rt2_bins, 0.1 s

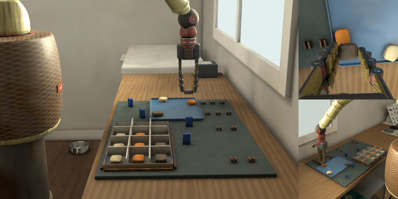R 666 276 87, 1 0 -100, -100 2 -1, 39. Camera 583 -1283 487, -5 96 -28, 100 5 -2

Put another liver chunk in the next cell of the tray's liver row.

0 124 113 128 128 128 142 185
